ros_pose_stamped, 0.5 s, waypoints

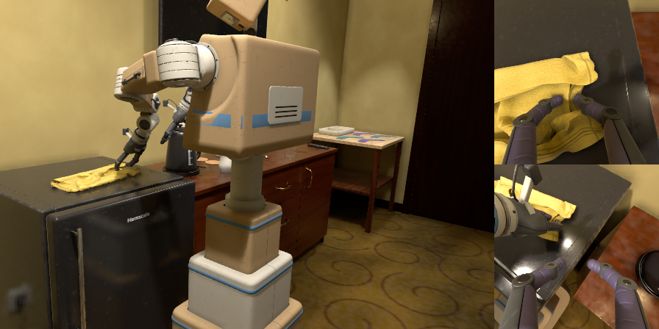R 478 -105 976, 44 30 -85, 56 -83 0, 33, tips 0 -25 146, 0 24 146. L 553 31 866, 55 2 -84, 5 -100 1, 15, tips 0 3 147, 0 -28 146. Base. Camera -649 954 1232, 55 -81 -22, -82 -57 5
right_pose: {position: {x: 0.4779, y: -0.1050, z: 0.9764}, orientation: {x: -0.918, y: -0.283, z: -0.263, w: 0.083}}
right_gripper: {position: 0.0326}
right_thumb: {thumb_x: 0.0000, thumb_y: -0.0248, thumb_z: 0.1459}
right_index: {index_x: 0.0000, index_y: 0.0244, index_z: 0.1465}
left_pose: {position: {x: 0.5525, y: 0.0309, z: 0.8664}, orientation: {x: -0.958, y: -0.023, z: -0.286, w: 0.003}}
left_gripper: {position: 0.0149}
left_thumb: {thumb_x: 0.0000, thumb_y: 0.0032, thumb_z: 0.1466}
left_index: {index_x: 0.0000, index_y: -0.0283, index_z: 0.1464}
base: {forward: 0.0000, left: 0.0000, turn_left: 0.000}

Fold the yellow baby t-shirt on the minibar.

right_pose: {position: {x: 0.4781, y: -0.1049, z: 0.9764}, orientation: {x: -0.918, y: -0.283, z: -0.263, w: 0.083}}
right_gripper: {position: 0.0323}
right_thumb: {thumb_x: 0.0000, thumb_y: -0.0249, thumb_z: 0.1459}
right_index: {index_x: 0.0000, index_y: 0.0242, index_z: 0.1464}
left_pose: {position: {x: 0.5522, y: 0.0338, z: 0.8628}, orientation: {x: -0.959, y: -0.022, z: -0.284, w: 0.007}}
left_gripper: {position: 0.0000}
left_thumb: {thumb_x: 0.0000, thumb_y: -0.0254, thumb_z: 0.1267}
left_index: {index_x: 0.0000, index_y: 0.0165, index_z: 0.1249}
base: {forward: 0.0000, left: -0.0002, turn_left: 0.000}
